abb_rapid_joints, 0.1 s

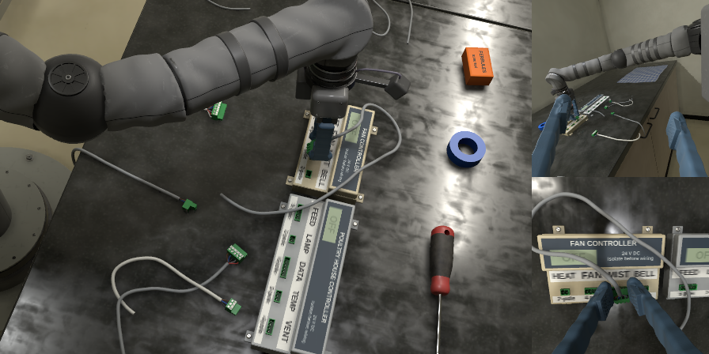R joints 82 35 -81 51 -140 110 -2, 687 -391 916, 1 -11 -99, -30 -95 10, 19. L joints 19 20 19 138 -102 109 -77, 332 123 1189, 5 -100 -7, -92 -2 -38, 124. Camera 416 -922 1858, 16 46 -87, 97 -23 6
T_ROB_R: MoveAbsJ [81.5,35.0,-80.8,51.5,-139.6,109.5,-1.7], vmax, fine, tool0;
T_ROB_R: g_MoveTo 18.7;
T_ROB_L: MoveAbsJ [18.9,19.7,18.7,138.5,-102.5,108.9,-77.4], vmax, fine, tool0;
T_ROB_L: g_MoveTo 124.0;

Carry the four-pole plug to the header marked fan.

T_ROB_R: MoveAbsJ [78.2,42.2,-77.4,69.8,-145.1,102.6,14.6], vmax, fine, tool0;
T_ROB_R: g_MoveTo 0.0;
